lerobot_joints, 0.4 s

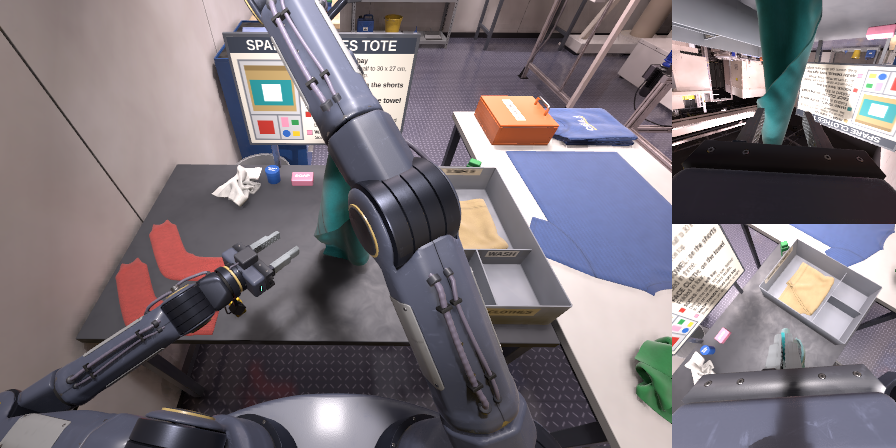R joints -46 58 -30 18 -27 107 -114, 585 -24 519, 37 -44 -82, -77 -64 0, 3. L joints 81 89 84 137 -142 22 37, 454 118 254, 73 -67 -11, 67 74 -1, 55. Torso joints 573. Base. Head 0 49. Camera 51 2 784, 66 0 -75, 0 -100 0
{"right_j1.pos": -46.0, "right_j2.pos": 58.5, "right_j3.pos": -30.4, "right_j4.pos": 17.7, "right_j5.pos": -27.3, "right_j6.pos": 106.5, "right_j7.pos": -113.6, "right_grip.pos": 3, "left_j1.pos": 80.7, "left_j2.pos": 88.6, "left_j3.pos": 83.9, "left_j4.pos": 136.7, "left_j5.pos": -141.9, "left_j6.pos": 22.0, "left_j7.pos": 37.1, "left_grip.pos": 50, "t1.pos": 573.3, "forward.pos": 0.0, "left.pos": 0.0, "turn_left.pos": 0.0, "pan.pos": 0.0, "tilt.pos": 48.7}

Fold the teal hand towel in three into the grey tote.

{"right_j1.pos": -46.0, "right_j2.pos": 58.5, "right_j3.pos": -30.4, "right_j4.pos": 17.6, "right_j5.pos": -27.3, "right_j6.pos": 106.6, "right_j7.pos": -113.7, "right_grip.pos": 3, "left_j1.pos": 80.7, "left_j2.pos": 88.6, "left_j3.pos": 83.9, "left_j4.pos": 136.7, "left_j5.pos": -141.9, "left_j6.pos": 22.0, "left_j7.pos": 37.1, "left_grip.pos": 50, "t1.pos": 573.3, "forward.pos": 0.0, "left.pos": -0.1, "turn_left.pos": 0.0, "pan.pos": 0.1, "tilt.pos": 48.6}
